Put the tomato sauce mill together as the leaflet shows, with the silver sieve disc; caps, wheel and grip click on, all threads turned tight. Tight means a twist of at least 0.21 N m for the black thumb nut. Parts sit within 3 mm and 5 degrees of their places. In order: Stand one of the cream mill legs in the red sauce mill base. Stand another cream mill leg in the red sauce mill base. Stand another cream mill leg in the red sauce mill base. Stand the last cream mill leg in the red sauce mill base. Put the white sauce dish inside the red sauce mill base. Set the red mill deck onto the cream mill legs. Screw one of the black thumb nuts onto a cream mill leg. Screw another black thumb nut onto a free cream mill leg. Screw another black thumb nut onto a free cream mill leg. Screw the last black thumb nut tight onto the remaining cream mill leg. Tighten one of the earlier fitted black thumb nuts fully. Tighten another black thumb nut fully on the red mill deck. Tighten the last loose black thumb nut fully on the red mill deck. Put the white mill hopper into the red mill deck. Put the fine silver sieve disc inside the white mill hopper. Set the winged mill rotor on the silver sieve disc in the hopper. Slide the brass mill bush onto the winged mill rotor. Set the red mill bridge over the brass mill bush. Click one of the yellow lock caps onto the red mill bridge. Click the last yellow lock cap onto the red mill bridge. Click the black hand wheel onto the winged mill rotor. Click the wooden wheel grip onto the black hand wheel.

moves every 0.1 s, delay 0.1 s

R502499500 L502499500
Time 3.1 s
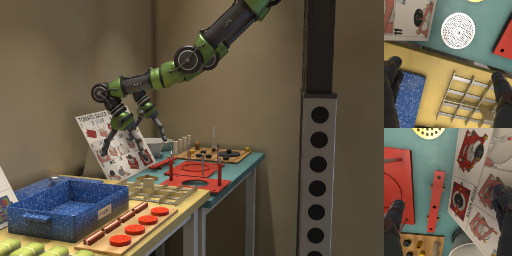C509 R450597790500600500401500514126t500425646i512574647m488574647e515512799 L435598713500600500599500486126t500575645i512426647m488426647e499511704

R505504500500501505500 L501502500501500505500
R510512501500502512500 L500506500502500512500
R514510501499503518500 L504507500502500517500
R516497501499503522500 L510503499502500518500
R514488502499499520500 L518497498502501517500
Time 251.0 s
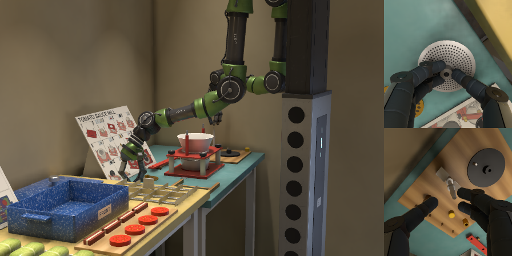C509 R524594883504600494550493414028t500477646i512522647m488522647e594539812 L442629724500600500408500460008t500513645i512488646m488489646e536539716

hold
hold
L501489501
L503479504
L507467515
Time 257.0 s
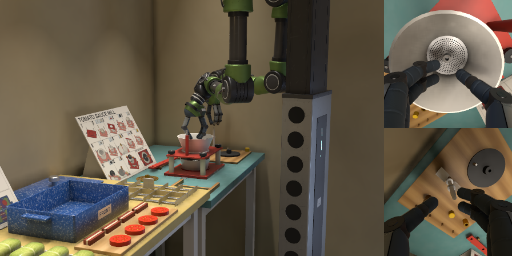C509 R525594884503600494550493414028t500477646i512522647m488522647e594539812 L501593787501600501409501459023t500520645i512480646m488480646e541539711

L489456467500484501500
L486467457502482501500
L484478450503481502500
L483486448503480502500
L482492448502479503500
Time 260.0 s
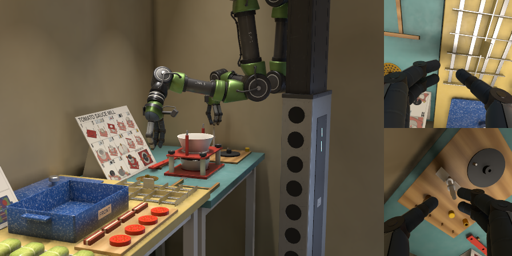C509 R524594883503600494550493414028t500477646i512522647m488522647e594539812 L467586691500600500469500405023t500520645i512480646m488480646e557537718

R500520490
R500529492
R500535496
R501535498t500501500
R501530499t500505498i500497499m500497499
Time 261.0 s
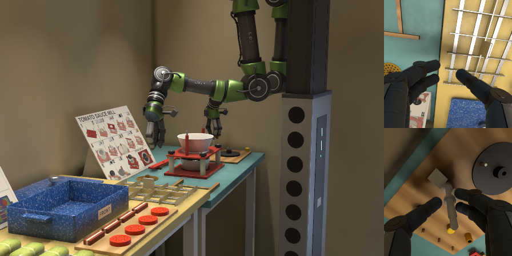C509 R524611881503600494550493414017t500483644i512517646m488517646e594539812 L467585691500600500469500405023t500520645i512480646m488480646e557537718

Rt500500502i500498501m500498501
Ri500495500m500495500
Rt500504500i500495500m500495500
Rt500505500i500495500m500495500
Ri500499500m500495500
Rt500499500m500498500
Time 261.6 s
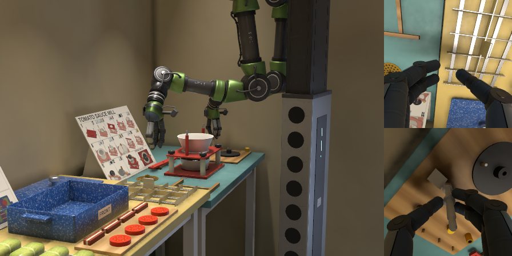C509 R524611881504600494550493414011t500485646i512514647m488513647e594539812 L467586691500600500469500405023t500520645i512480646m488480646e557537718

Rt500504498i500495498m500497498
Rt500509496i500491497m500494497
hold
hold
hold
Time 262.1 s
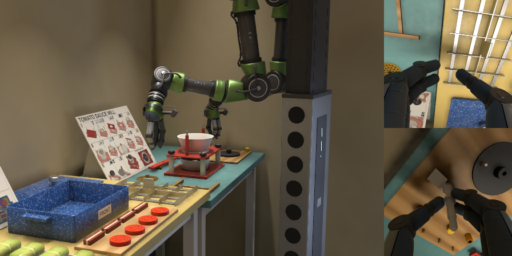C509 R524611881504600494550493414008t500487645i512513647m488511646e594539812 L467586691500600500469500405023t500520645i512480646m488480646e557537718

R501492499i500492497
R501484499
R501476499
R500473498
R495472491t500509497m500494498
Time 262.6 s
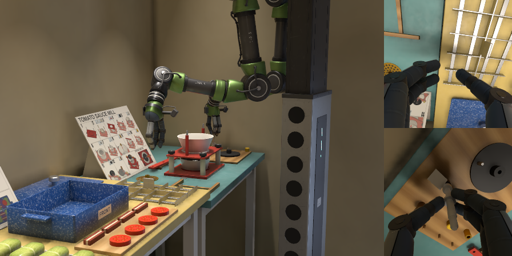C509 R524607881503600494550493414008t500487645i512513647m488511646e595539811 L467585691500600500469500405023t500520645i512480646m488480646e557537718

R489473482t500510496i500491496m500493497
R481471469t500511495i500489496m500492497
R475469459t500511495
R471467450
R469467445
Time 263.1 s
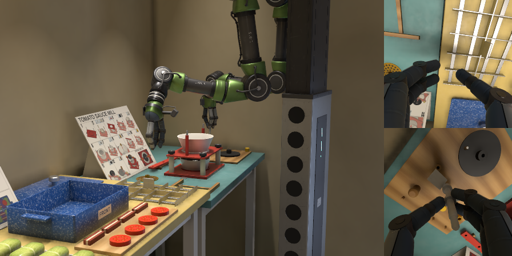C509 R517594869504600494550493414007t500488645i512513647m488511646e596539810 L467586691500600500469500405023t500520645i512480646m488480646e557537718

R470467441
R472468439
R475469437
R478471436
R481472434
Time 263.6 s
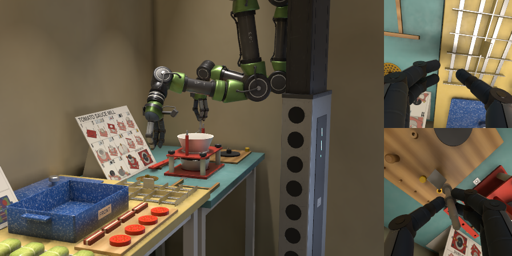C509 R506582844503600495550494414007t500488645i512513647m488511646e595539811 L467586691500600500469500405023t500520645i512480646m488480646e557537718

R484474432499499500500
R488477430
R491480429
R495485428
R498490427
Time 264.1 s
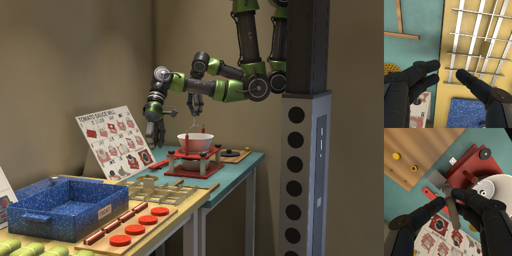C509 R500573817503600495551494414007t500488645i512513647m488511646e591539810 L467586691500600500469500405023t500520645i512480646m488480646e557537718

R501499429
R503508434
R505520445i500488495
R505528458
R504532473
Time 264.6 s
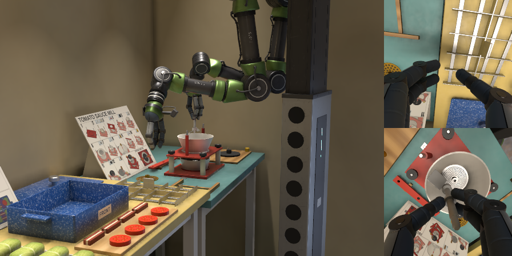C509 R501576793504600495551494414007t500488645i512513647m488511646e588538808 L467586690500600500469500405023t500520645i512480646m488480646e557537718

R502529485
R502520494
hold
hold
hold
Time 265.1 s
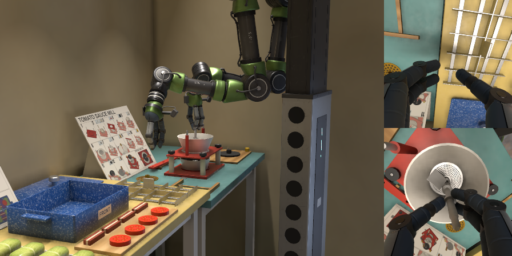C509 R502585788504600494551493414007t500488645i512513647m488511646e588538808 L467586691500600500469500405023t500520645i512480646m488480646e557537718

R501500500
hold
R501504500499500500500
R501512500498500499500
R501518501498500498500
R501519501
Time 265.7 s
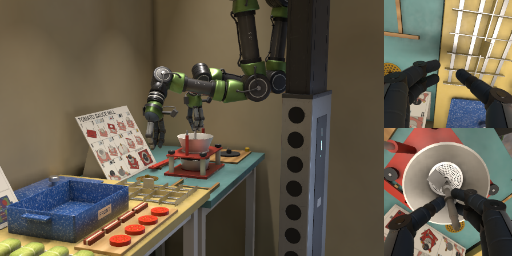C509 R501586788504600493551492414007t500488645i512513647m488511646e588538808 L467586691500600500469500405023t500520645i512480646m488480646e557537718

R501515501499500499500
R501511500
R502510500
R502511500
R501510500
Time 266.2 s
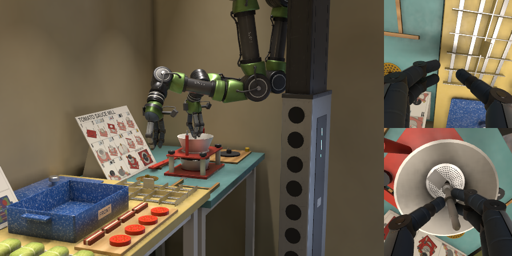C509 R501593788506599492550490414007t500488645i512513647m488511646e588538808 L467586691500600500469500405023t500520645i512480646m488480646e557537718

R501507500
hold
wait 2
Rt500505498i500494497m500496498
Rt500499500i500499500m500499500
Rt500499500i500502500m500502500
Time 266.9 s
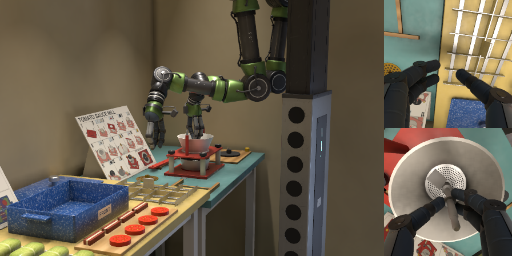C509 R501596788506599492550490414009t500486645i512513647m488511646e588538808 L467586691500600500469500405023t500520645i512480646m488480646e557537718

Rt500498500i500503500m500503500
Rt500497500i500504500m500504500
Rt500493500i500507500m500508500
Rt500493500m500509500
Ri500504500m500506501
hold
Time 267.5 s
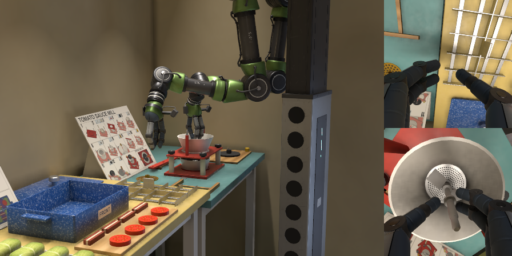C509 R501596788506599492550490414025t500479645i512521647m488520646e588538808 L467586691500600500469500405023t500520645i512480646m488480646e557537718

Rt500499501
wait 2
R501494500
R502484500
R502471500
R502459500
R501454501
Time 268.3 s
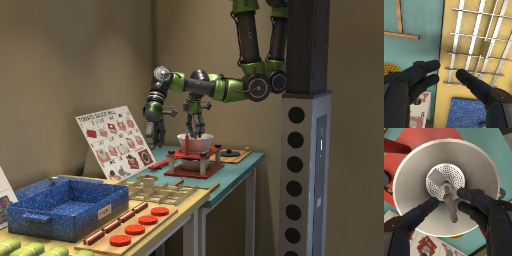C509 R502590788506599492550490414026t500478646i512521647m488521647e588538808 L467586691500600500469500405023t500520645i512480646m488480646e557537718

R501457503
R500468511t500498500i500502500m500502500
R499480522
R497493536
R496504550
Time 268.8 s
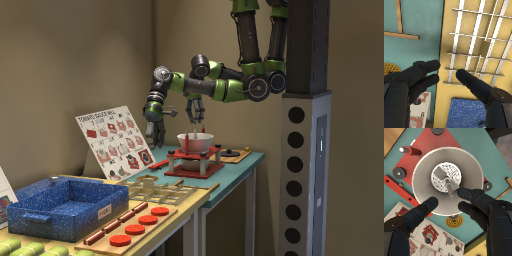C509 R501577792506599492551490414029t500476646i512523647m488523647e587538808 L467586690500600500469500405023t500520645i512480646m488480646e557537718

R494513559501500501500
R494519564
R494525565
R494529565
R494533563501500501500
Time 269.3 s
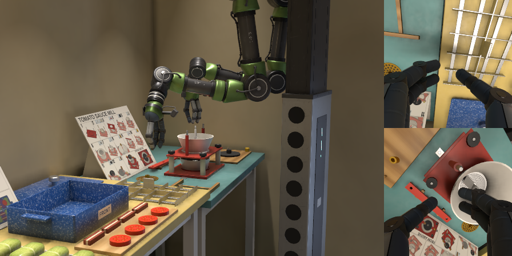C509 R498583816505600492550490414030t500476646i512523647m488523647e589538811 L467586691500600500469500405023t500520645i512480646m488480646e557537718

R494537561502501502500
R494541558
R494546555
R495549549
R496551540
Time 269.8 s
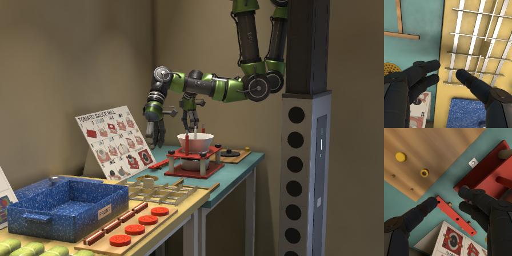C509 R495597837504600493550491414030t500476646i512523647m488523647e587538812 L467586691500600500469500405023t500520645i512480646m488480646e557537718

R498547528501500501500
R499539517
R500528508
hold
R501507501501500501500
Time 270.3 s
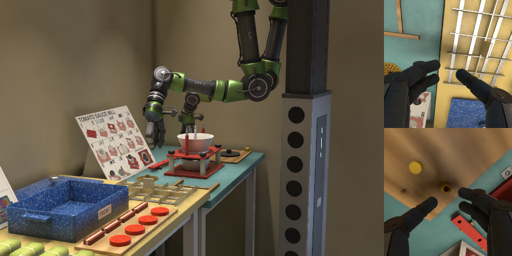C509 R493615849504600493550492414030t500476646i512523647m488523647e581537815 L467586691500600500469500405023t500520645i512480646m488480646e557537718

R501502500
hold
hold
R502506500
R502513500
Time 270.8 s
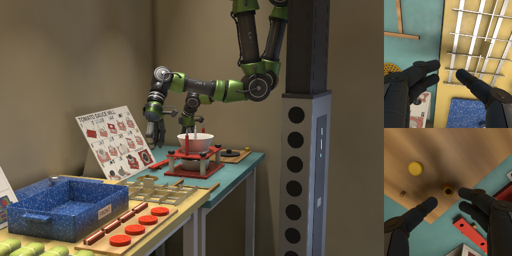C509 R493616849503600494550493414030t500476646i512523647m488523647e581537815 L467586691500600500469500405023t500520645i512480646m488480646e557537718

R502519500
R502521500t500501500i500499500m500498500
R501520500t500505499i500496499m500495499
R501517500t500503500i500497500m500497500
R501511500t500505499i500496499m500495499
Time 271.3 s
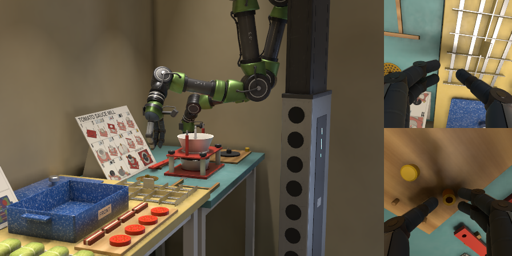C509 R494625849503600494550493414025t500479645i512521646m488520647e578537816 L467586691500600500469500405023t500520645i512480646m488480646e557537718

Rt500500501i500499500m500500499
Rt500499500m500501500
Rt500504500i500497500m500496500
Rt500506499i500496500m500496500
Rt500505500i500496500m500495500
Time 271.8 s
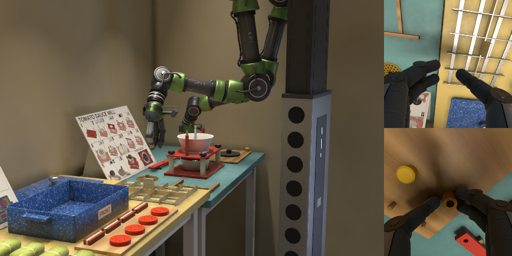C509 R494626849503600494550493414018t500482645i512518646m488517646e578537816 L467586691500600500469500405023t500520645i512480646m488480646e557537718

Rt500505500i500496500m500495500
Rt500504500i500496500m500496500
Rt500502500i500495500m500495500
Ri500499500m500499500
Rt500506497i500497498m500496498
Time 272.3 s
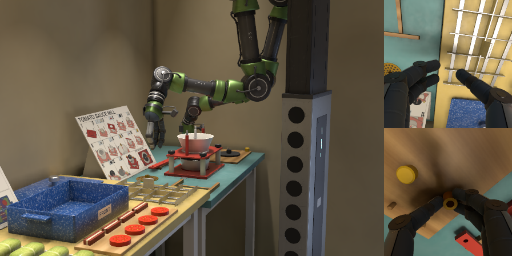C509 R494626849503600494550493414011t500485646i512514647m488513647e578537816 L467586691500600500469500405023t500520645i512480646m488480646e557537718

Rt500511495i500494497m500493497
Rt500514494i500491496m500490496
Rt500512495
hold
Rt500510496m500490496
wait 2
R501489499
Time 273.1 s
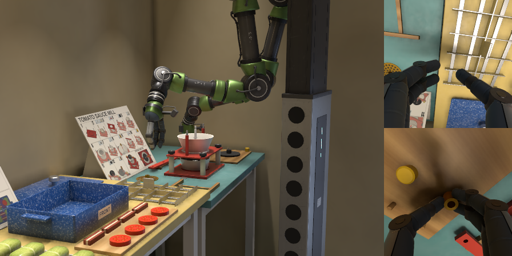C509 R494626849503600494550493414008t500488644i512514646m488513646e578537816 L467586691500600500469500405023t500520645i512480646m488480646e557537718

R501478498
R502462493
R502451486
R504444475
R505442465
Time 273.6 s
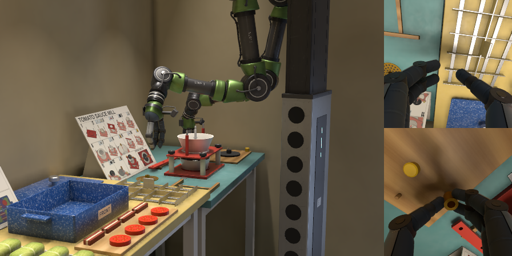C509 R494614847503600494550493414008t500488644i512514646m488513646e584538814 L467586691500600500469500405023t500520645i512480646m488480646e557537718

R507445456
R507447450
R508452446
R508454444
R508458441
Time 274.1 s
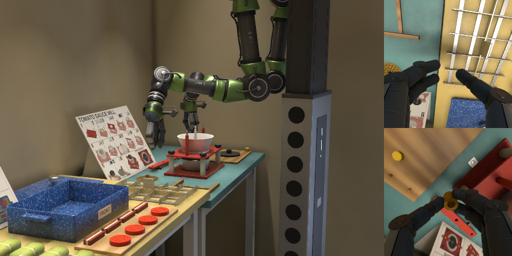C509 R496593829503600495550494414008t500488644i512514646m488513646e590539811 L467586691500600500469500405023t500520645i512480646m488480646e557537718

R508460439
R509463437
R509466436
R508471438
R507477442
